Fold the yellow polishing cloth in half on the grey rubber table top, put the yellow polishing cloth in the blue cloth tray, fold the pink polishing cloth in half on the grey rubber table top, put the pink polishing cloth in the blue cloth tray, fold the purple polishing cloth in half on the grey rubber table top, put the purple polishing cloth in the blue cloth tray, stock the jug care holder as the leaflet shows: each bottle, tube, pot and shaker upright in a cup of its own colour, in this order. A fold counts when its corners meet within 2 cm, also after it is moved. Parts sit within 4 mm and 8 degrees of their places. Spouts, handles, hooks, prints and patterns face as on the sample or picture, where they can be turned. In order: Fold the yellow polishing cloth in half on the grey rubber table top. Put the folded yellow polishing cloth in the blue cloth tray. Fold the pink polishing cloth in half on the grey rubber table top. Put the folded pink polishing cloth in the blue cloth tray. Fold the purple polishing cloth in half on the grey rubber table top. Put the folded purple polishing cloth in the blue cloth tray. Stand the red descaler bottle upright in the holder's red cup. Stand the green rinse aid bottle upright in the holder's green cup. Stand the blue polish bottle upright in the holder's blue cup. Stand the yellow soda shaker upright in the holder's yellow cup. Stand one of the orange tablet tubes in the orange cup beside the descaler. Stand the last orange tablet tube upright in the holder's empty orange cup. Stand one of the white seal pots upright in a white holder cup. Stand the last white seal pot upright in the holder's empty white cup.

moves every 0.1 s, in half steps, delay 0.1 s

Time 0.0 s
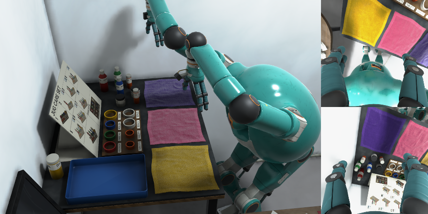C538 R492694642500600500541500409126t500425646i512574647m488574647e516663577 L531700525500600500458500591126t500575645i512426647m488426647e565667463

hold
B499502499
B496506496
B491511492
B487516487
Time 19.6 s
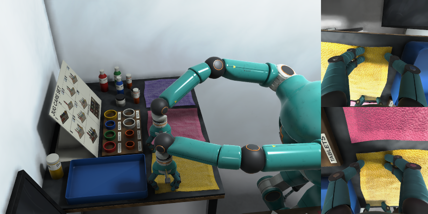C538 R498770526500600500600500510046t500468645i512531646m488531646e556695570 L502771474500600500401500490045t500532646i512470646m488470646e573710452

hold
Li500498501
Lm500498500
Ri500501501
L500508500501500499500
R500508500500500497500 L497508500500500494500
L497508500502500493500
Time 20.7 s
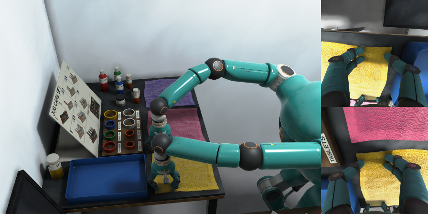C538 R498770526502600500600498510046t500468645i512531647m488531647e556696569 L502771474503600501401503490046t500531645i512469647m488468646e572712456

Lt500502501
hold
Ri500502500
hold
Rt500505500i500495500m500495500 L503508500t500496500i500505500m500505500
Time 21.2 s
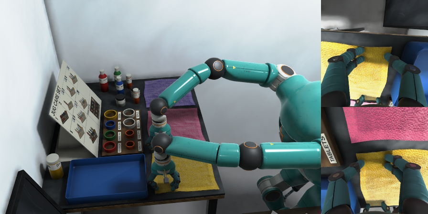C538 R498770526502600500600498510046t500468645i512531647m488531647e556696569 L502771474503600500401503490046t500531645i512469647m488469646e572712456

R504510501 L506508500
R507508502 L507508502t500495500i500505500m500505500
R508508500t500501500i500494500m500494500 L508508500t500499500i500505500m500505500
R507508502t500499500i500494500m500494500 L510508502i500506500m500505500
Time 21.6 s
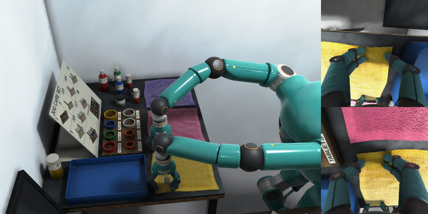C538 R499770527501600500600499510041t500469646i512528647m488527647e556695570 L502771474502600500401502490043t500533646i512472647m488473647e573711454

R508508500m500494500 L510508502t500499500m500505500
R508508500i500494500m500494500 L510508502t500499500i500506500m500505500
R507508502t500501500i500494500m500494500 L510508502t500499500i500506500m500505500
R507508502t500501500i500495500m500494500 L510508502t500499499i500506500m500505500
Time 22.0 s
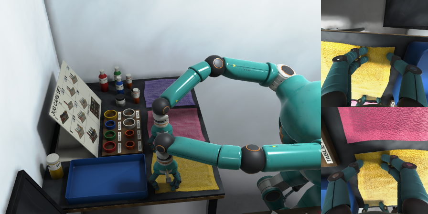C538 R501770527501600500600499510040t500465646i512522647m488521647e557694572 L504771474502600500401502490043t500538646i512478647m488479647e573710450

R508508500i500494500m500494500 L510508502t500499499i500506499m500505500
R508508500i500494500m500494500 L508508500t500499499i500506499m500505500
R507508502t500501500i500495500m500494500 L508506500t500499500i500506500m500505500
R507508502i500494500m500493500 L508506500t500499500m500505500
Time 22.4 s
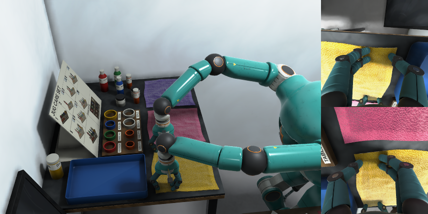C538 R502770527502600500600499510035t500464646i512516647m488515647e557693573 L506771474503600500401502490040t500541645i512484646m488485646e574709448

R507508502t500501499i500494499m500493499 L508508500t500499500i500505500m500505500
R506508500t500501499i500494500m500493499 L507508502t500499500i500505500m500505500
R503508500i500495500m500493499 Lt500499500i500505500m500505500
Rt500501500i500495500 L503508500t500499500i500505500m500505500
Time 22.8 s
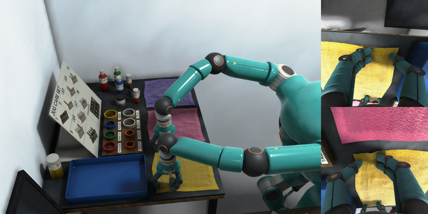C538 R503770527502600500600498510032t500462645i512512647m488511647e557692573 L507771475502600500401502490038t500544645i512488647m488490647e574709447

Ri500494500m500494500 Lt500499500i500505500m500505500
Rm500493499 Li500506500m500505500
Ri500499499m500493499 Lt500499500m500506499
Ri500497499m500498499 Li500507499m500506499
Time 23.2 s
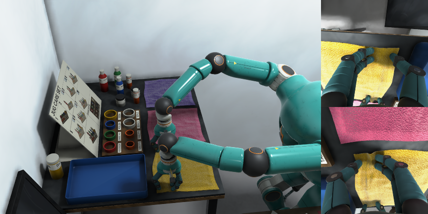C538 R504770527502600500600498509028t500462646i512509648m488506647e557692573 L507771475503600500401503490035t500544645i512491647m488493647e574709447

Rt500515497i500487494m500491495 Li500502499m500507499
R497508500t500528492i500478490m500482490 Lt500486499i500512495m500509496
Rt500536486i500472484m500476485 Lt500471494i500522489m500517490
Rt500529488i500478488m500479488 Lt500461488i500530483m500522485
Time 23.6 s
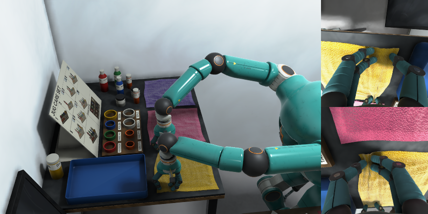C538 R503771527502600500600498510000t500479642i512495641m488494642e557692573 L507772475503600500401503490017t500536645i512500644m488504643e574709447

Ri500482491m500482490 Lt500466488i500524487m500520488
Lt500476490i500515492m500514492
Rt500525489i500482490 Lt500476491
R500500500 L501500499t500475490i500512493
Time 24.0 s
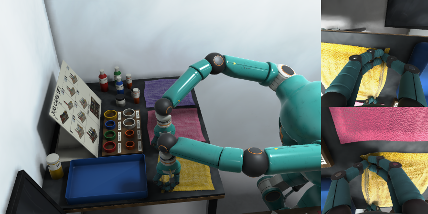C538 R503771527502600500600498510000t500478643i512493642m488492642e557692573 L507772475503600500401503490000t500524642i512512640m488510640e574709447

R500496500t500526488 L503496500
R500488500501500501500t500527488 L503490500501500501500
R503478500500500503500 L504482501501500504500
R506474500500500503500 L507474499t500476489
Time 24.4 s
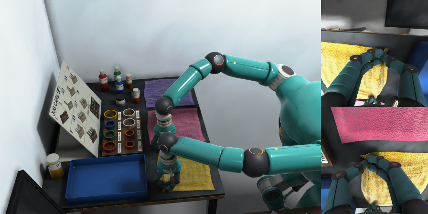C538 R504769527501600500600499510000t500479643i512493643m488492642e557691573 L507770475502600500401502490000t500522642i512511641m488510641e575708446

R507474502499500504500 L508472500499500504500
R510472502500500506500t500527487 L511472500500500506500i500513491
R513474502500500506500 L514474500500500506500
R516474502500500506500 L516474499500500506500
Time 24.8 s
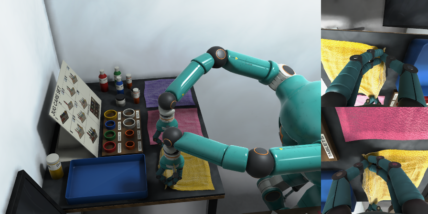C538 R505763527498600500599502510000t500479643i512494643m488492643e559686576 L509764475498600500400498490000t500521642i512511641m488509642e576704441

R518476502500500506500e509480524 L516476502500500506500
R518476502500500506500e509484530 L518476502500500506500
R520478503498500507500e509482527 L521478502498500507500
R521478502498500507500e511482528 L521480502500500508500
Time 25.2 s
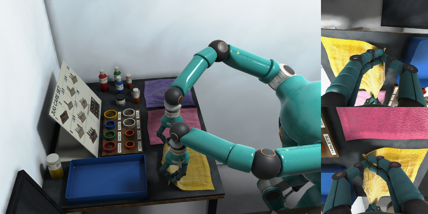C538 R509758528493600500599507510000t500479643i512494643m488492643e561681581 L513759475493600500401493490000t500521642i512511641m488509642e579700436

R524480502500500508500e509486530 L524482502500500508500
R523482503500500508500 L524482502500500508500
R523486503500500508500 L523486500498500507500
R520488500498500507500e508490520 L518488502500500506500
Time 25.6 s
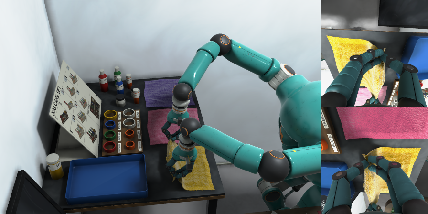C538 R514754528486599499599514510000t500479643i512493643m488492643e564677587 L518755476486599499401486491000t500521642i512511641m488509641e583696429

R516492502499500504500e502500520 L516492502500500506500
R508496503e501502513 L510494502
Re500502506
hold
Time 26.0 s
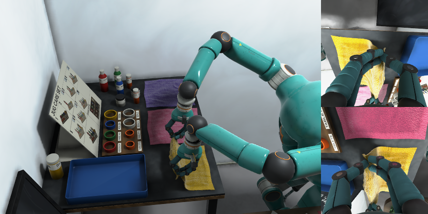C538 R517752528483599498598517510000t500479643i512493643m488492642e565676591 L520753476483599499402483491000t500521642i512511641m488509641e586693426

hold
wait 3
R500500500501500501500
R503502500 L501502499
R506504500500500500500 L504504499
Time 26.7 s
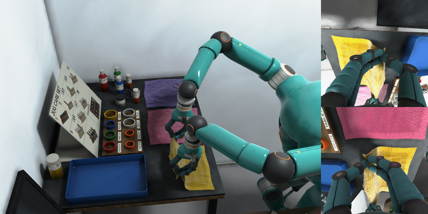C538 R517752528483599499598517510000t500479643i512493643m488492642e565676591 L520753476483599499402483491000t500521642i512511641m488509641e585693426

R508508500500500497500 L504508499500498497500
R513512499 L507512499
R517514497500500494500 L511516497500500494500
R520516500500500494500 L514516497500500494500
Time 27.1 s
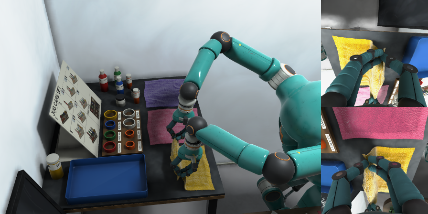C538 R519754528485599499598516510000t500479643i512493643m488492642e565677591 L522755476485599499402485490000t500521642i512511641m488509642e586695426

R521518499500500494500 L514516497500500494500m500515490
R521518499500500494500 L514518497500500494500
R521518499500500494500 L514520497500500494500
R520518500501500496500 L516518499500500494500
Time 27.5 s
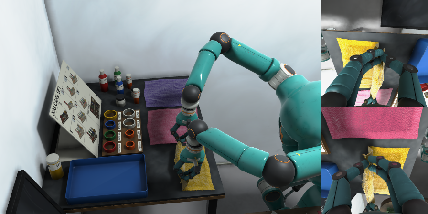C538 R523758528488599499599512510000t500479643i512493643m488492642e564677591 L525758475489599499401489490000t500521642i512511641m488509642e586696425

R520520500501500496500 L516518499500500494500
R521520499500500494500 L516518499500500494500
R521518499500500494500 L516518499500500494500
R520518500500500494500 L516518499500500494500
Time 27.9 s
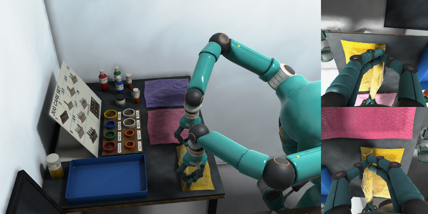C538 R528762528492600500599508510000t500479643i512494643m488492643e564679591 L528763475493600499401493490000t500521642i512511641m488509642e586697424

R520518500500500494500 L516520499502500493500
R520520500500500494500 L516520499
R520518500500502494500 L517518500501498496500
R517516500501502496500 L516516499500498494500
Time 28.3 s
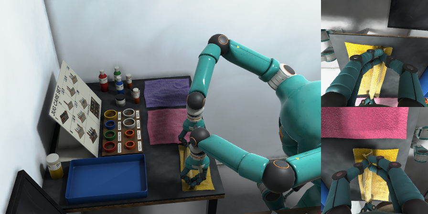C538 R532766528496600500599504510000t500479643i512494643m488492643e563680591 L532767475497600500401497490000t500521642i512511641m488509642e586699422

R514514500501500496500i500482488 L511514500
R511510500 L508510500500500497500
R506506500 L506506500
hold
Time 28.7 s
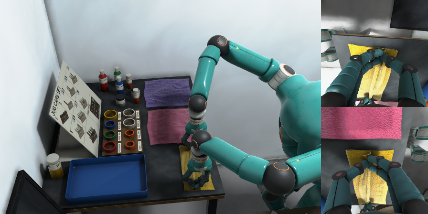C538 R536769528499600500600501510000t500479643i512494643m488492643e562681591 L535770475500600500401500489000t500521642i512511641m488509642e586700422

hold
hold
R501500501t500524489i500486491m500488491 Lt500479491i500509493m500510492
Rt500512496i500505499m500506499 L504502499t500490497i500490501m500492500
R503500500t500498501i500524503m500527504 Lt500503502i500473505m500476504
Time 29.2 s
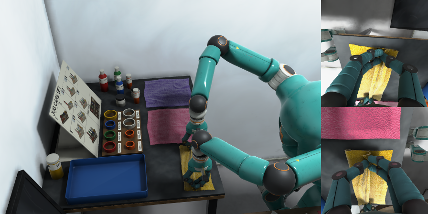C538 R536769528499600500600501510000t500479643i512494643m488493642e562681591 L535770475500600500401500489000t500521642i512511641m488509642e586700422

R503500500t500491502i500530503m500533504 L504500499t500509503i500469505m500471504
R503498500t500488503i500533503m500533503 L503500500t500514504i500469504m500467504
R503496500t500492502i500519502m500518501 L503498503t500508502m500479502
R504498499i500508501m500507501 L503498503m500489501
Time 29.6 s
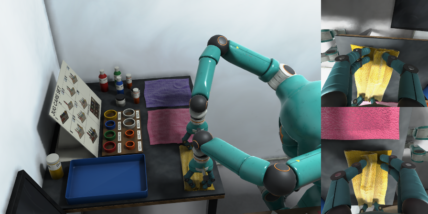C538 R537769528499600500600501510040t500471645i512527646m488528646e563681591 L536770475500600500401500489037t500529645i512476646m488474646e586700421

R504500499 L503498500i500496500m500497500
R503500500m500499500 L503498500
R503498500 L503500500
hold
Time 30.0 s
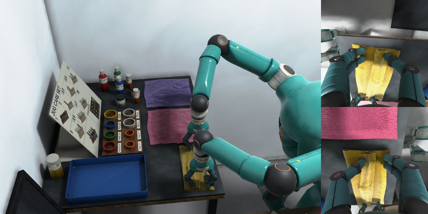C538 R537769528499600500600501510041t500470646i512528647m488528647e563680592 L536769475500600500401500489041t500530645i512472646m488472647e587700421

R500500500
hold
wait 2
R500500500500500494500 L500500500501500496500
R500502500500500489500 L499502501502500487500
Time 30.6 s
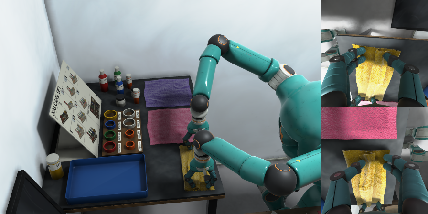C538 R538768528501600500600499509041t500470646i512528647m488528647e563681592 L537770475501600500401501489041t500530645i512472646m488472647e587700421

R497504500502500490500 L497502500502500487500
R499504501
R501502499500500497500 L500504500
hold
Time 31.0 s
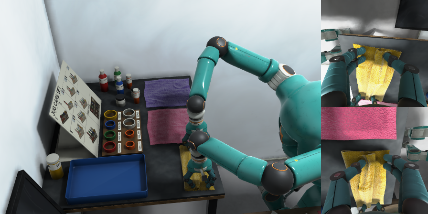C538 R538769528505600501599494509041t500470646i512528647m488528647e562683591 L536770475507600501401507489041t500529645i512472646m488472647e585701423

R501502501 L503504500499500499500
R507502502t500501500 L508502500
R510502502 L513502502t500499500
R510502502 L516502502
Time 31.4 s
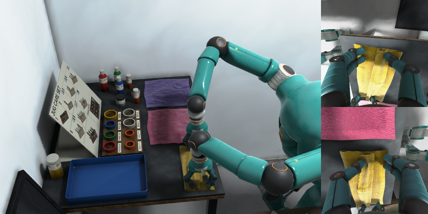C538 R539769528506600501599494510041t500470646i512528647m488528647e562682591 L538770475507600500401507489042t500531645i512472646m488472647e586701422

R510500502 L516502502
R511500500 L514502500
R511502500 L514502500t500497500
R510502502t500502499 L514502500
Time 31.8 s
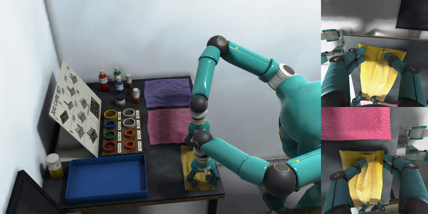C538 R541769528506600501599494510041t500470646i512528647m488528647e562682592 L540770476507600500401507489042t500531646i512472646m488472647e586701421

R510502502 L514502500
R511500500 L514502500t500496500
R511500500 L514502500
R510502502 L516502502
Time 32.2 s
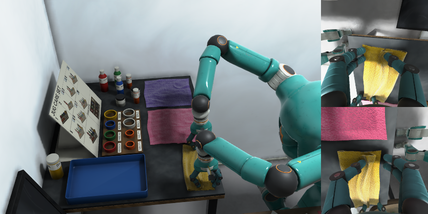C538 R543769528506600501599494509040t500471645i512528647m488528647e562681592 L543770476507600500401507489041t500530646i512472646m488472647e587700420

R510502502 L516502502t500496499
R510500502t500501500 L514500500
R510500502 L514502500
R510502502 L513502502
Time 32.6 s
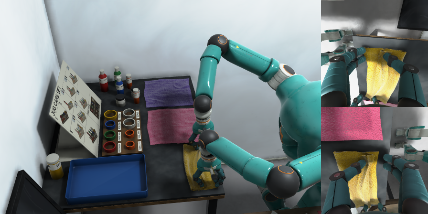C538 R545769529506600501599494509040t500471645i512528647m488528647e563681593 L545770476507600500401507489039t500528645i512472646m488472647e588700419

R510502502 L513500502
R510500502t500502501 L513500502
R508500500 L511502500
Lt500499500
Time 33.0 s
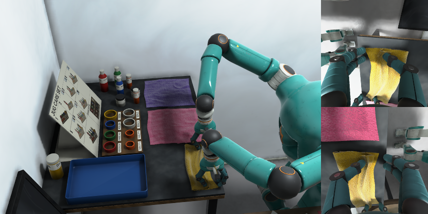C538 R547769529505600501599495509041t500470646i512528647m488528647e563680594 L548770477507600500401507489039t500528645i512472646m488472647e589700417

R503502500
Rt500503499
Lt500499500
Lt500501500
Rt500503499
hold
R497502500 L497502500
R492502500 L493502498
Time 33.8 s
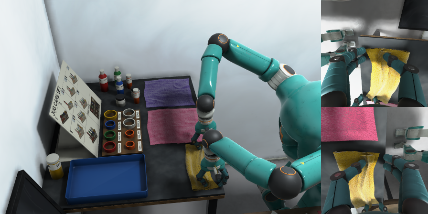C538 R547769529505600501599494509040t500471645i512528647m488528647e563680594 L549770477507600500401507489039t500528645i512472646m488472647e589700417

R487502498 L490502498
R484502498 L489502500t500502501
R483500497t500499500 L489502500t500503501
R484502498t500498501 L487502498
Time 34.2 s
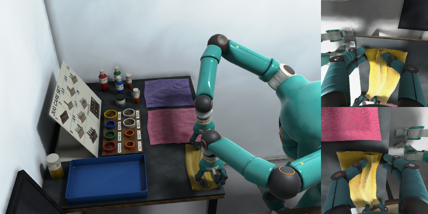C538 R545770529506600501599494510037t500474645i512528647m488528647e563681593 L547770476507600500401507489038t500527645i512472646m488472647e589700418

R484502498 L487502498t500504501
R484502498t500497501 L489504500t500505501
R484502498 L489504500
R484502498t500496501 L487502498t500506501
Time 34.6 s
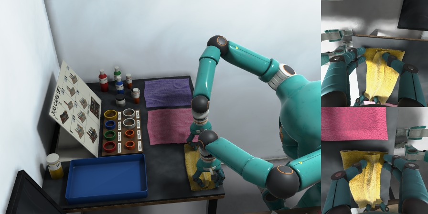C538 R542770528506600501599494509038t500474645i512528647m488528647e562682592 L545770476507600500401507489038t500527645i512472646m488472647e588701419

R482504498 L487502498
R484504498t500495501 L487504498t500506501
R484502498 L487504498t500506501
R483504500t500494501 L487504498
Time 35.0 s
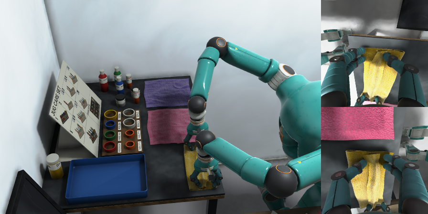C538 R538770528506600501599494510038t500473645i512528647m488528647e561684591 L542770476507600501401507489039t500528645i512472646m488472647e587701420

R483504500 L487504498
R483504500t500494501 L487504498t500507502
R486504500 L489504497
Rt500493501
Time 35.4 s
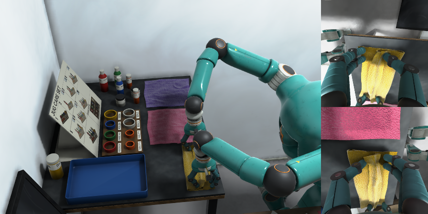C538 R535770528506600501599494510039t500473645i512528647m488528647e561685590 L540770476507600500401507489039t500528645i512472646m488472647e586702421

R496504499 L496504499
Rt500493501 Lt500507501
hold
Lt500507501
R497500500t500505501i500492500m500493500 L497502500t500494501i500507500m500507500
R497496500500500503500t500502500i500498500m500498500 L499498499500502503500t500495500i500503500m500503500
R499488501t500513497i500490498m500490498 L500492500501502504500t500487496i500509498m500510498
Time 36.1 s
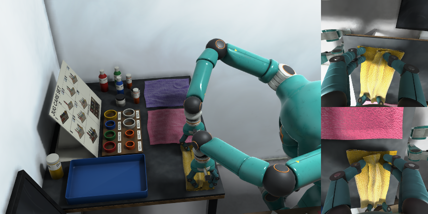C538 R535770527506600501599494510039t500472645i512527647m488527647e561685590 L539770476507600500401507489039t500528646i512473646m488472647e586702421

R501480501500500506500t500505500i500494500m500495500 L503484500500500506500t500494499i500505500m500505500
R503478500498500507500t500504500i500495500 L503482500498500507500t500496500
R503484500500498506500t500502502i500497501m500497501 L503486500500502506500t500499502i500502501m500503501
R507490502500498503500t500504499i500497499m500497499 L504492501t500498501i500504501m500504501
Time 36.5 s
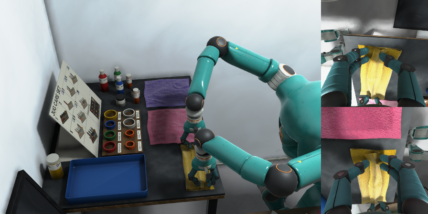C538 R535766528501600500600499509023t500479645i512519646m488520646e562682592 L539767475502600500401502490023t500519644i512480646m488480646e587700420

R518496502t500517493i500486495m500487495 L510498504t500488496i500509497m500510497
R528500503t500503499i500497499m500498499 L515500505t500499500i500502500m500502500
R534500503t500510497i500492498m500492498 L518498505
R534500503t500492504i500506503m500505503 L518498505500500497500
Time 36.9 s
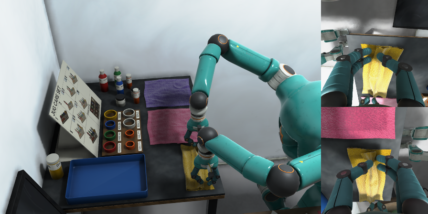C538 R538765528500600500599500510005t500490642i512511644m488512644e563680593 L541766476501600500400501491009t500513643i512486645m488486645e588699419

R527500502i500505502 L513500504i500499501
R516506502 L508506503
R508516500m500502501 L504516501
R504522501 L503520500
